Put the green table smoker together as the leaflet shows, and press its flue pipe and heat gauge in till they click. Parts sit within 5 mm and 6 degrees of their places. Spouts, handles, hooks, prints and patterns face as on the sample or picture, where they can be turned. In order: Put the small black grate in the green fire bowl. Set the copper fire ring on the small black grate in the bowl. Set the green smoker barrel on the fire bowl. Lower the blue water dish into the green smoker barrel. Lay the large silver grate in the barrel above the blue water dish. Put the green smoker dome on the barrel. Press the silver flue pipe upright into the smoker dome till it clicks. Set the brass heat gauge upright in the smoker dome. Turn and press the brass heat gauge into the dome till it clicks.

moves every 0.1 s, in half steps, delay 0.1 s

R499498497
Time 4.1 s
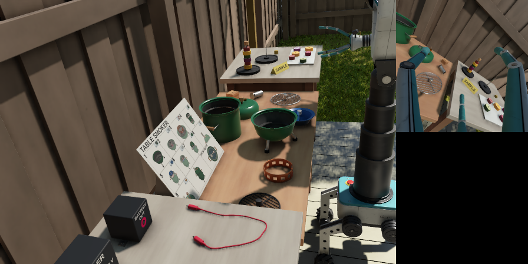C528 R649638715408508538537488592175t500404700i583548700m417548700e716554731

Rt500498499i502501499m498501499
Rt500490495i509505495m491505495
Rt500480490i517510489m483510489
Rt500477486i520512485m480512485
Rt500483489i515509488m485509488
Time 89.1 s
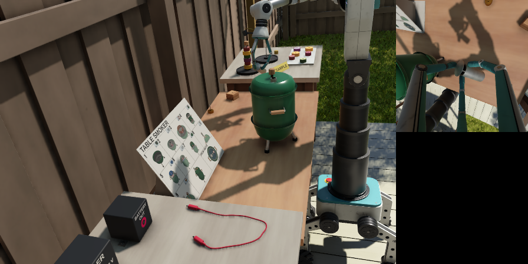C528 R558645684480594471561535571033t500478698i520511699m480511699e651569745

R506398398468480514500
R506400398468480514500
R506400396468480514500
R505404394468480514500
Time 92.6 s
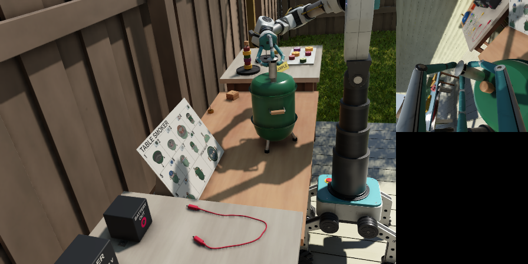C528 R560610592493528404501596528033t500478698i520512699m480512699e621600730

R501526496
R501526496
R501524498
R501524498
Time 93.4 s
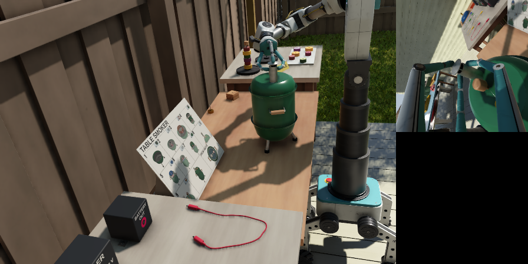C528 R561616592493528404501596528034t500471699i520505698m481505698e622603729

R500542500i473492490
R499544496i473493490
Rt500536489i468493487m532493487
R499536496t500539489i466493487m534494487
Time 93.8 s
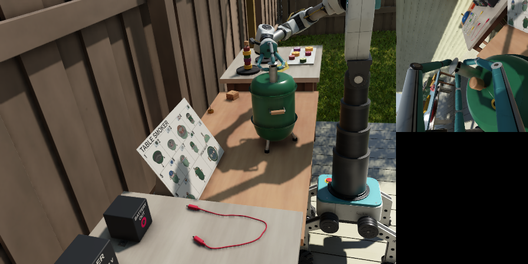C528 R561618593493527404501596527037t500464699i520498696m481497696e624606728

Rm534495487
Rt500541488i466495487
hold
hold
R499502496507500498500t500522496i483496495m517496495
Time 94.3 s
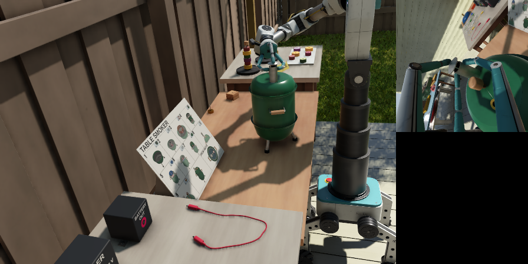C528 R561618593493526404501597526038t500463699i519496696m481496696e624607728

R501474498t500501500i500500501m500500501
R500460511t500499500i501501500m499501500
R504452525t500498500m499500499e514458526
R507448541t500496500i501500499m500499499
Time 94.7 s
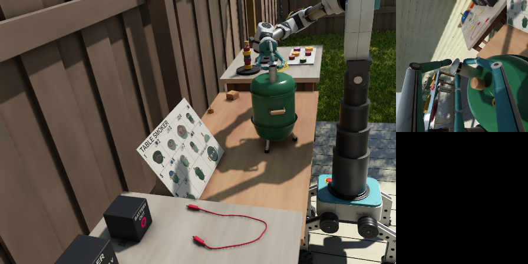C528 R560616594494528404502596528041t500463699i521498697m478498697e623604729

R508454551t500496500i502501500m500500499
R505458553t500497500i508511501m493510501
R506464544t500499500i513515502m487515502
R505476527t500502500i507515502m492516502
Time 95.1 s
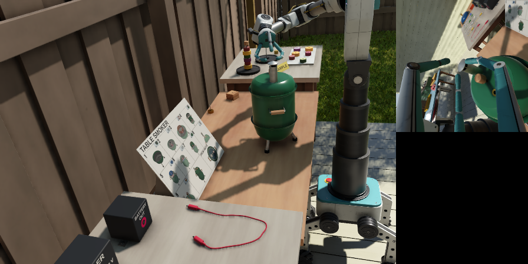C528 R561609602493529405502596529051t500458699i527505697m474504697e627598733

Rt500503500m498509501
Rt500504501i498504501m502504501
Rt500504501
R501500498t500503500
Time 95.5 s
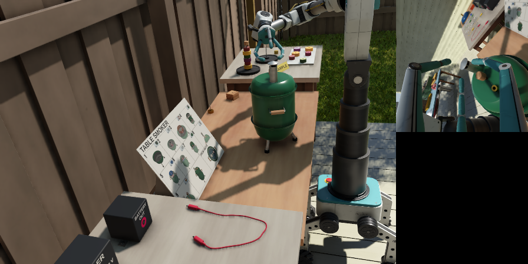C528 R561606604494529405501596529060t500461699i531517699m469517699e629597735

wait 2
R501498496m500501500
Re502502505
Re502506505
Re500512506
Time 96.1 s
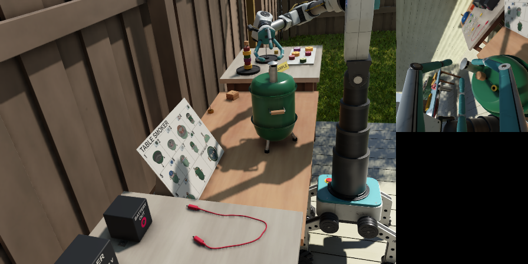C528 R561606604494529405501596529058t500464700i531517700m469518700e629597735

R501496498e497518508
Re495522507
Re495526509
Re493528508
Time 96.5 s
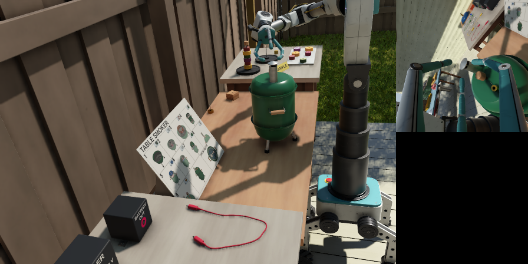C528 R561607604494529405502596529058t500464700i531517700m469518700e628599736

Re490530509
Re488532509
R501496496e488534509
Re488534509
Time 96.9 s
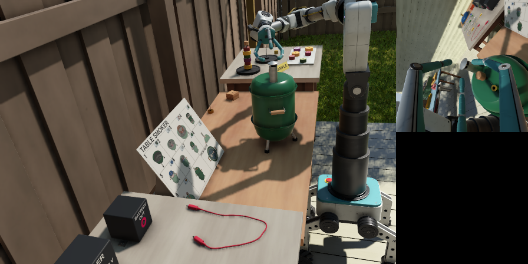C528 R561606604494529405501596529058t500464700i531517700m469518700e626603737

Re488532509
Re488532509
R501500496e488530509
Re491526507
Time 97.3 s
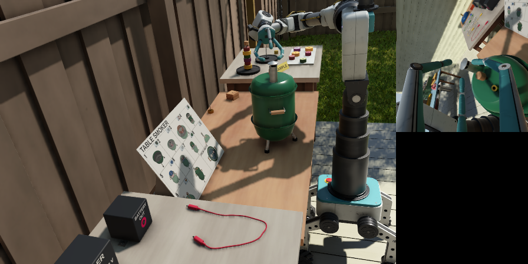C528 R561606604493529405502596529058t500464700i531517700m469518700e623608738

Re494522506
Re496520505
R503500497
Re501512504
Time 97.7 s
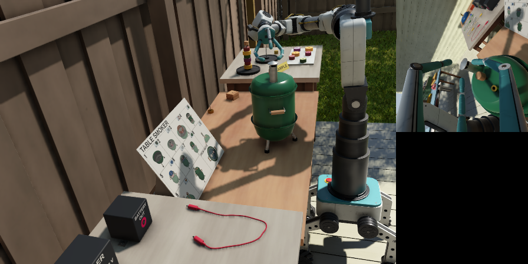C528 R561606604493529405501596529058t500464700i531517700m469518700e621611738

hold
hold
hold
hold
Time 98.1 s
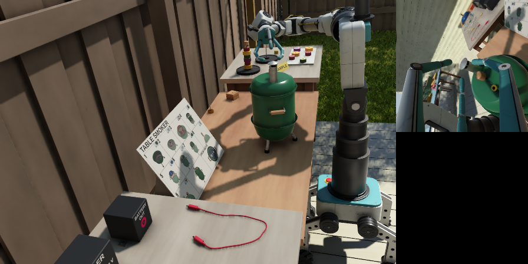C528 R561606605494529405501596529058t500464700i531517700m469518700e620612739

R501470496506500500500
R499438496513498500500
R497398497520496503500
R492378504527496503500
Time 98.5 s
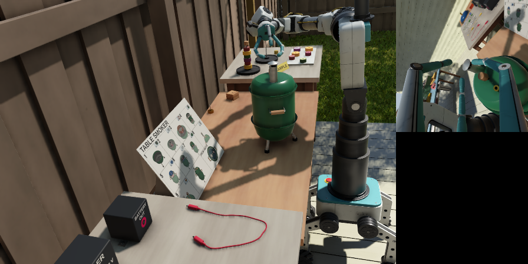C528 R561601605494532406501595532058t500464700i531517700m469518700e618609739

R476396528531494502500e461394484
R458434553534494501500e475414487
R441488577534494501500e488444492
R432528591531496502500
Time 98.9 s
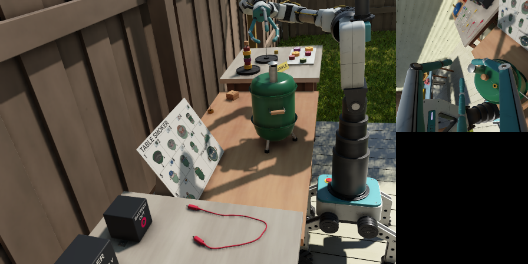C528 R557588610496548412499588548058t500464700i531517700m469518700e611593736

R428554598531496502500
R425566599531496502500
R426570597531494502500
R427574595531494502500
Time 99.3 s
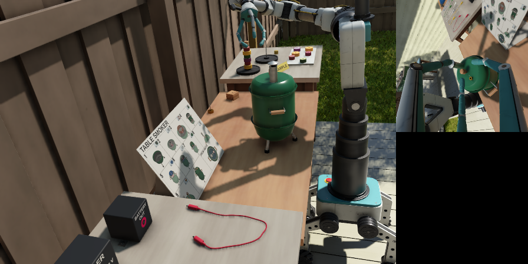C528 R547595624498560420497580560058t500464700i531517700m469518700e610589735

R429578594533496503500
R432584591533496503500e484494490
R434590587533496503500e479494486
R436596581534496501500e479498486
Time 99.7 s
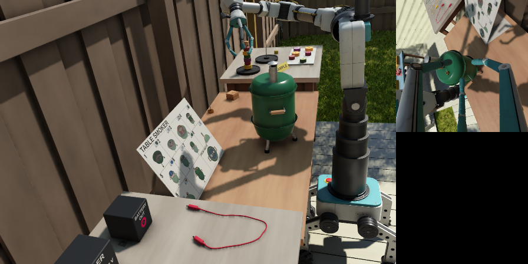C528 R534610642499573432494568573058t500464700i531517700m469518700e607589733

R439600578533496503500e476502485
R441604577533496503500e476506485
R441602577533496503500
R442602575531494502500
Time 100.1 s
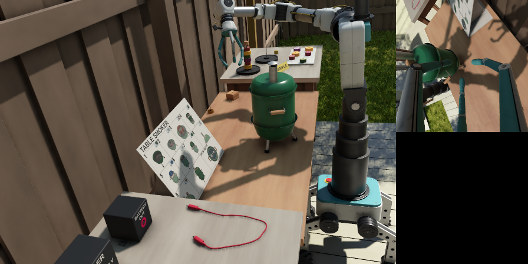C528 R524627656500584446491554584058t500464700i531517700m469518700e603589731

R442604575531494502500
R442606575531494502500
R442606575533496503500
R442606575533496503500
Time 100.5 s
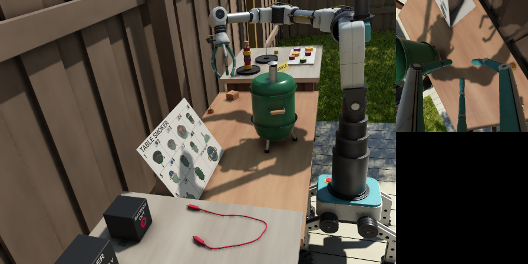C528 R514645670501592460488540591058t500464700i531517700m469518700e598591728

R440604574533496503500
R440606574533496503500
R442606575533496503500
R442606575533494503500
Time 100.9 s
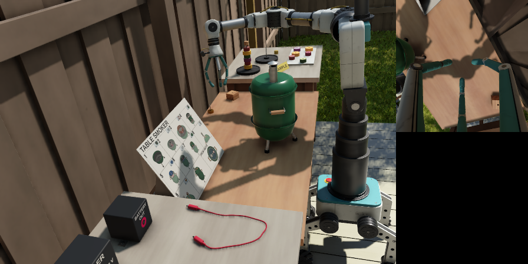C528 R504662683501597476485524596058t500464700i531517700m469518700e592594722

R442606575533494503500
R443606573530494504500
R448608569528496504500
R454608560527496503500
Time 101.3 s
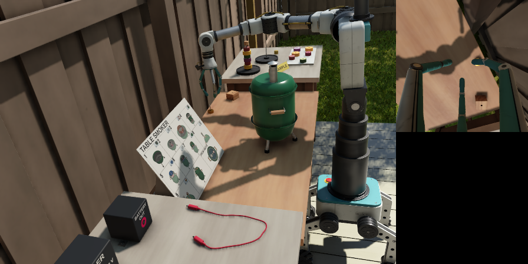C528 R495680696501600492482508598058t500464700i531517700m469518700e584598715

R468598544520498503500
R480582527514498503500
R493552514
R498526506
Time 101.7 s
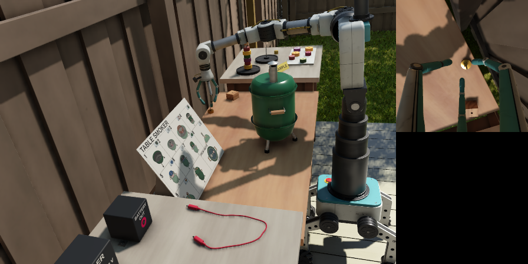C528 R489696704500600502481498598058t500464700i531517700m469518700e578605706

hold
hold
hold
hold
hold
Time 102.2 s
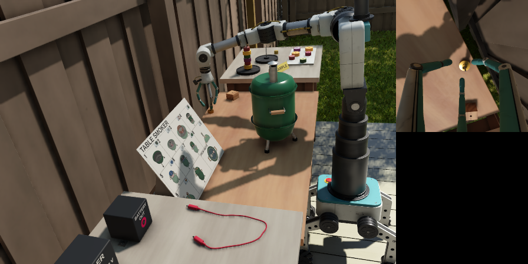C528 R489698705499600503481497598058t500464700i531517700m469518700e578607705

hold
R503494499
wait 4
R504512495
R506528494
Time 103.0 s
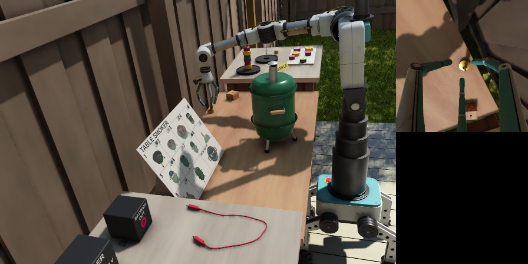C528 R489698705499600503481496598058t500464700i531517700m469518700e578607705

R506542494
R506546496
R505546498
R503540499
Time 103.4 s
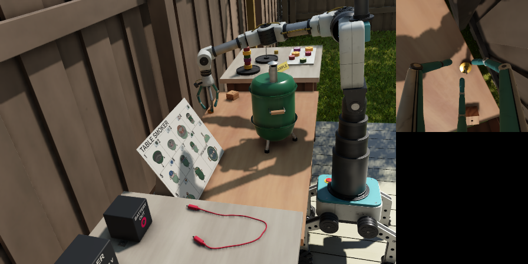C528 R490703705499600503481497598058t500464700i531517700m469518700e578610705

R503526499
R503514499
hold
hold
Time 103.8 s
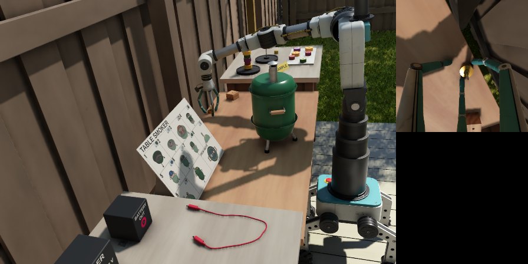C528 R490709705499600503481497598058t500465699i531517700m469518700e577613703

hold
Rt500503500i497499500m503498500
Rt500508500i492496500m507496500
Rt500503499i496498499m503498499
